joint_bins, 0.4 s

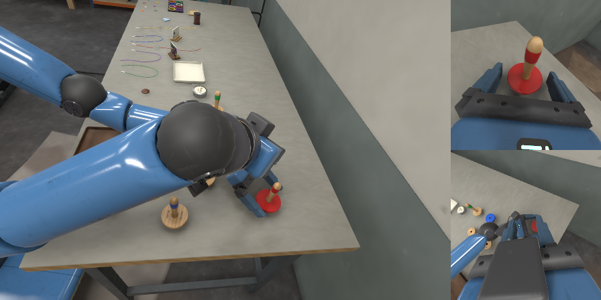R joints -17 63 58 29 -75 -31, 796 107 260, 49 63 -60, 79 -62 0, 42. L joints 2 51 33 50 -38 120, 867 139 29, 76 -45 -47, -50 -86 0, 92. Torso joints 554. Camera 705 -186 558, 4 67 -74, 99 9 14

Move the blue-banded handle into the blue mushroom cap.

128 127 128 128 129 128 114 128 128 127 129 129 126 251 139
